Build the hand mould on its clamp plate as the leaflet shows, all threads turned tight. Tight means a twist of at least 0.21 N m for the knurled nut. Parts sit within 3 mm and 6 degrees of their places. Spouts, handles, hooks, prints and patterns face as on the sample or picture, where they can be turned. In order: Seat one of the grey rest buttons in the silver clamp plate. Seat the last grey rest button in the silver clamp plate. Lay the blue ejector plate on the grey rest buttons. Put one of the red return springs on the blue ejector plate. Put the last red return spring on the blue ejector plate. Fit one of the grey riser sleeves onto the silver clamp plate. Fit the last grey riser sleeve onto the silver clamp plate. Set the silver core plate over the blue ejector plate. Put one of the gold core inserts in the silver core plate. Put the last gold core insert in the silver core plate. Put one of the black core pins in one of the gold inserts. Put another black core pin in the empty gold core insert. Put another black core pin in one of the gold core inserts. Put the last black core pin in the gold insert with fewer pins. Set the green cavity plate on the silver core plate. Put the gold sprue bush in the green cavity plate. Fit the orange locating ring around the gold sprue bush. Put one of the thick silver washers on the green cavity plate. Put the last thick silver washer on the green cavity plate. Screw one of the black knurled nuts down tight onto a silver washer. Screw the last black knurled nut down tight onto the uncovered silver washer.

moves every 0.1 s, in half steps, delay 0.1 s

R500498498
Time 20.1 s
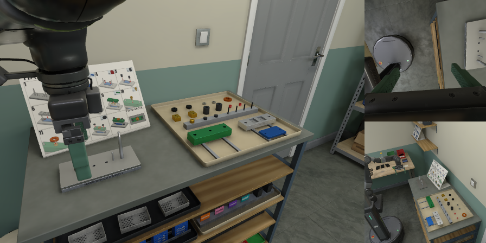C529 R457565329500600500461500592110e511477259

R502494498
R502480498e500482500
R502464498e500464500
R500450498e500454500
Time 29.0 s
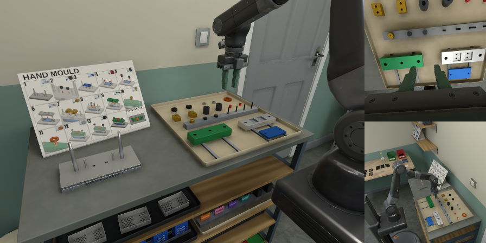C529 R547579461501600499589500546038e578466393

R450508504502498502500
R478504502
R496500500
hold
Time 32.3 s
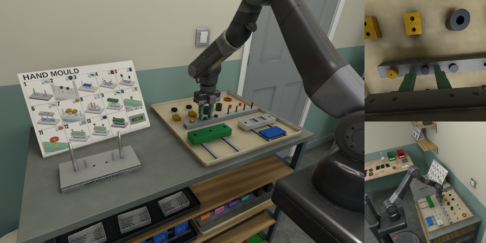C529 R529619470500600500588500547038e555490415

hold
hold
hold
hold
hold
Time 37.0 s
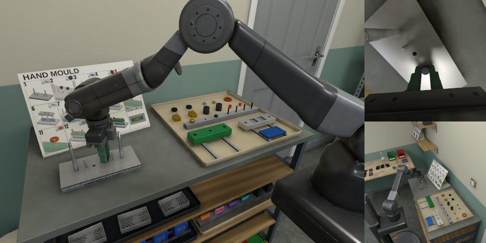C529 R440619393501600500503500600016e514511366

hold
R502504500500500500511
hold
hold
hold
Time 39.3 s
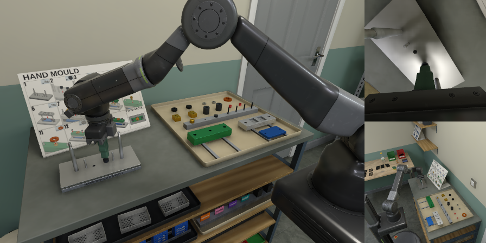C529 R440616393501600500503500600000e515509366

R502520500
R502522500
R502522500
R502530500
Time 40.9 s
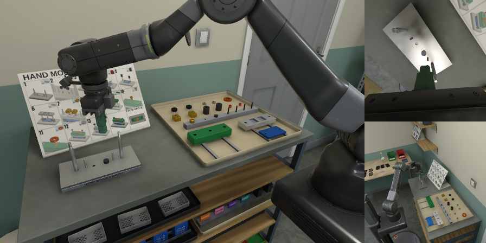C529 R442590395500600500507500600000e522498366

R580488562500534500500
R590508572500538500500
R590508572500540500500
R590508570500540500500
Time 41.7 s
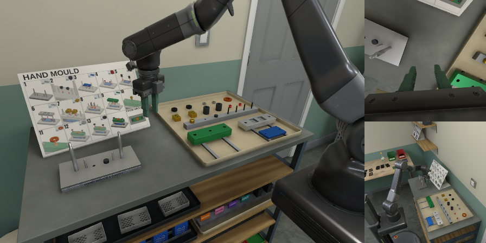C529 R477590423500600499557500582038e540481379

R590508570502538500500
R590508570500538500500
R588508570500538500500
R588510570500538500500
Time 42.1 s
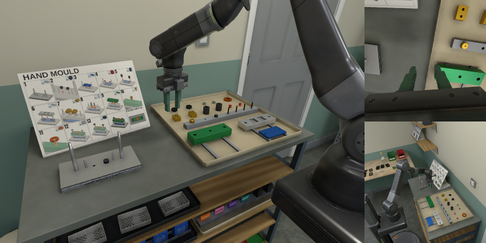C529 R496592439500600499577501563038e549478387

R590510570502538500500
R590508570502538500500
R590508570500538498500
R590510572500538498500
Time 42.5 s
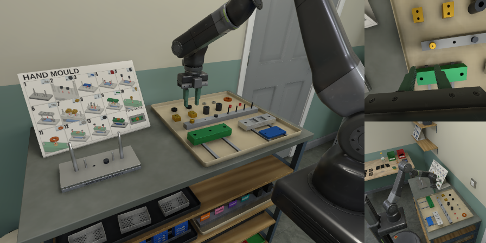C529 R514595454500600500592500539038e556477395

R588512570500538500500
R588512570500538500500
R586518568502538500500
R574540558502532500500
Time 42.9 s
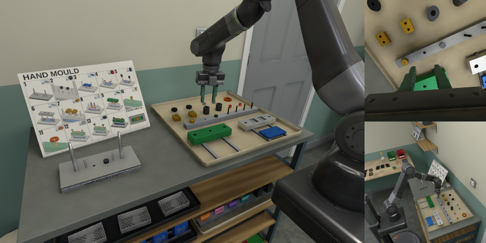C529 R533597469500600499599500512038e563478405

R556560544500524500500
R532560524500514498500
R512546508
R502522498502502500500
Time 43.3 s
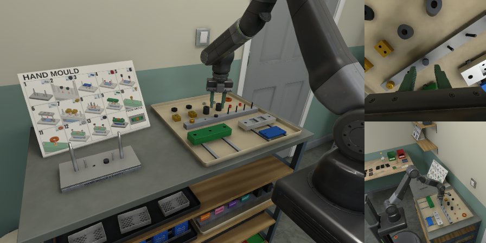C529 R543609477500600499600500496038e565484415

hold
hold
hold
hold
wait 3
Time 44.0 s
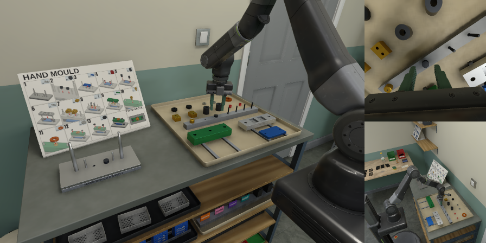C529 R543611477500600500600500496038e565486416

R500506498
R500516498500498500500
R500528498
R502534498
R502530498
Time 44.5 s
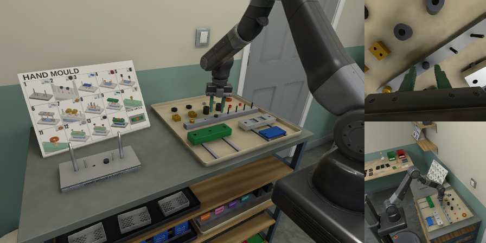C529 R542614477500600500600500496038e564487418

R502518498
hold
hold
R500498500500500500462
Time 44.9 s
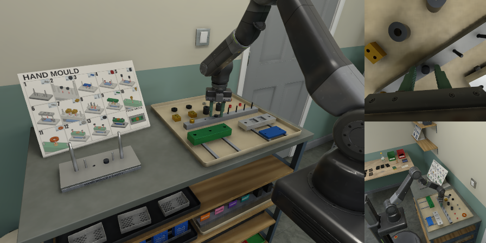C529 R543619477500600500600500496038e562490420

hold
R502500498
hold
hold
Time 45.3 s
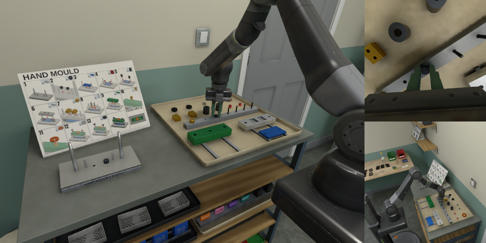C529 R543619477500600500600500496017e562490420

hold
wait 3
R500482498
R498462498
R492432492
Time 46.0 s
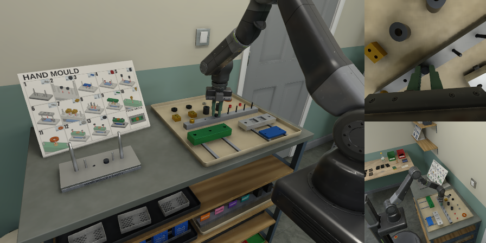C529 R542617477500600500600500496017e563489419

R480412482500504500500
R456420462500506500500
R432444444500510500500
R418468432500510500500
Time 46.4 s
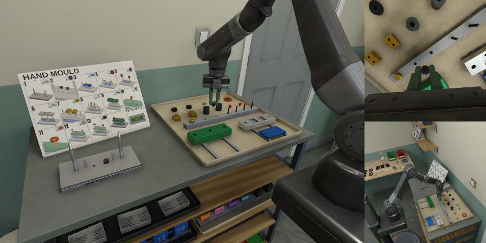C529 R536601472500600500600500493017e565481410

R414480430500512500500
R414486428500512500500
R414486428500512502500
R414486428500512502500
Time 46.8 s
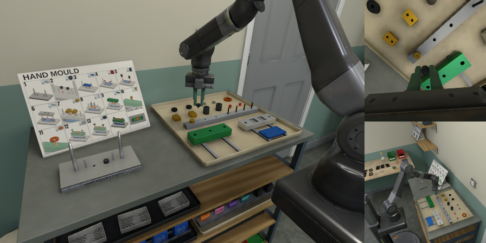C529 R517597457501600500599499485017e558478400

R414484430500512502500
R414484430498510500500
R414484430498510500500
R414486428500512500500
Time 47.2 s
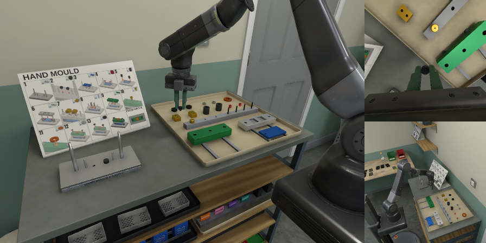C529 R498594442501600500597499476017e551478391

R414486428500512502500
R416484430500512502500
R416484430500512502500
R414484430500512500500
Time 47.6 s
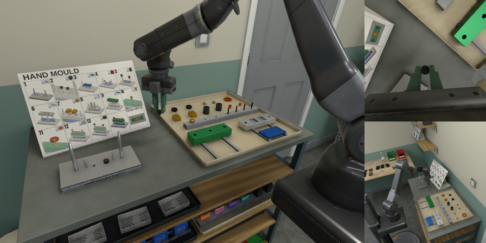C529 R480591427500600500595500468017e543480383

R414484430500510500500
R414484430498510502500
R416484430498512502500
R416484430500512502500
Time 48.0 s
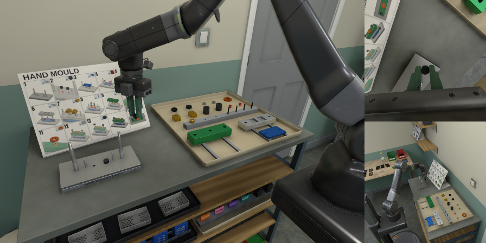C529 R461588412500600500592500460017e535485375

R414486428500512502500
R414484428500512500500
R418488430500510500500
R426508438500510502500
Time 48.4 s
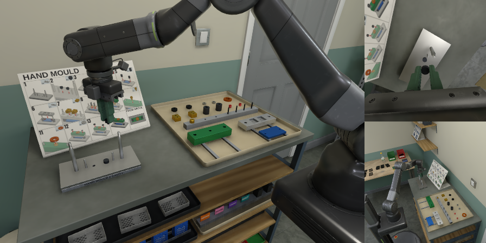C529 R442585397501600500588499452017e525494368

R438536448500508502500
R464570468
R488596488500502500500
R502608500
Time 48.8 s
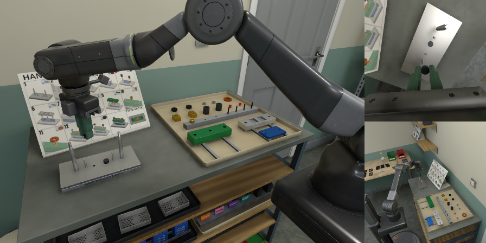C529 R431596388501600500585500448017e516506363

R504602502
R504578500500500502500
R504550500
R504522500
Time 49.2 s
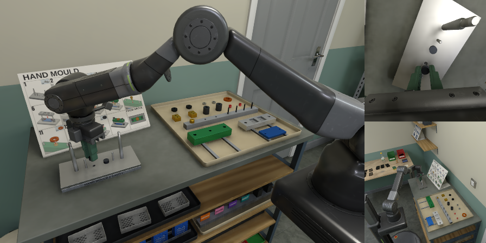C529 R431615388500600500585500447017e511515363

hold
hold
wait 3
R504496500
hold
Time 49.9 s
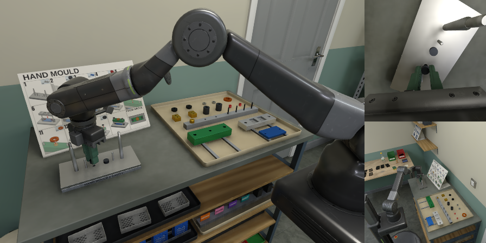C529 R431617388500600500585500447017e510517364

hold
hold
R502504498
R504510498
R504514498
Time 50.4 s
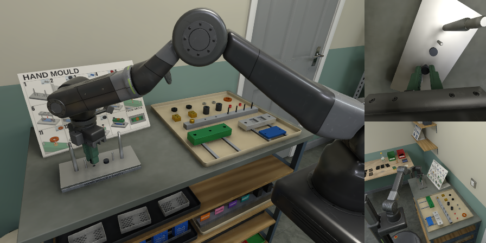C529 R431617388500600500585500447017e510517364

R504510498
R502506498
hold
hold
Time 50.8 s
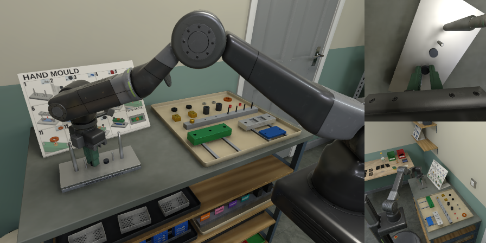C529 R431619388500600500585500447017e510518364

R502504498498500500510
hold
hold
hold
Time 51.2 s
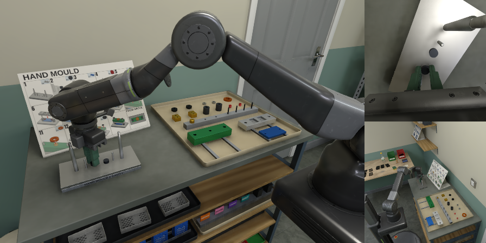C529 R431619388500600499585499447023e510518364

R504492500
R504482500
R502476500
R502476498
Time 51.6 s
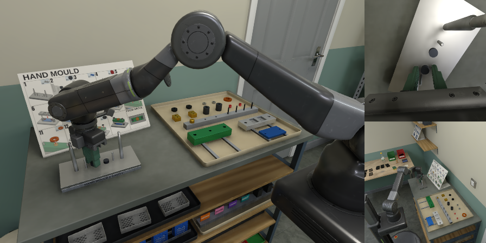C529 R431619388500600499585499448027e510517364

R502482498
R502490500
R502496500
hold
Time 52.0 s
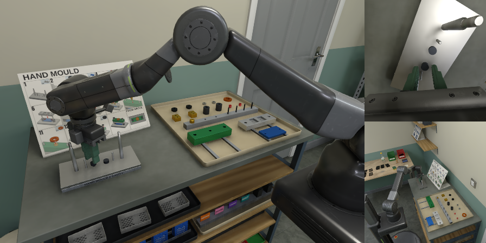C529 R431616388500600499585499448027e511516364

R504498498502500502474
hold
R502498500500500500500
R502498500
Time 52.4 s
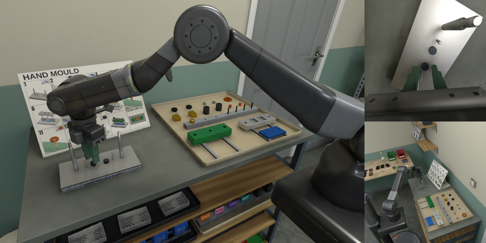C529 R431615388499600500585501448027e511515363

hold
hold
R504500498
R502508500
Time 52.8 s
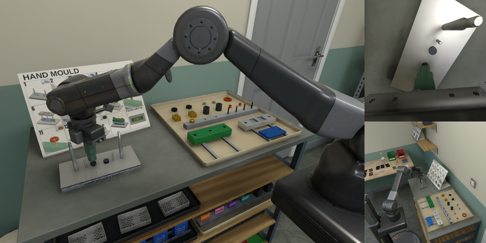C529 R431616388500600500585500447000e511515363

R502516500
R502522500
R502522498
R502528498
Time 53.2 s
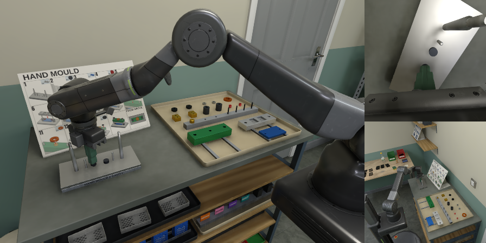C529 R431618388500600500585500447000e510517364

R504532498
R504528500
hold
hold
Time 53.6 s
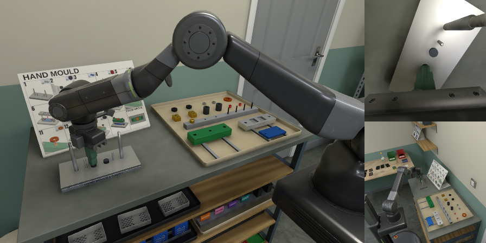C529 R431619388499600500585501447000e510518364

R504510498
R504490498
R504450498
R504406500
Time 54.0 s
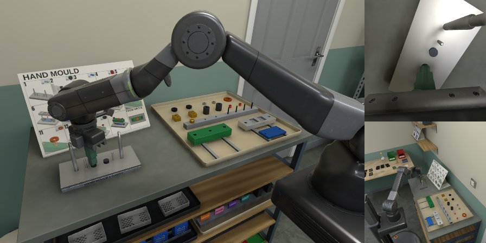C529 R431618388501600500585499447000e510518363

R504384500
R506386502
R520394506500502500500
R542410514500504500540
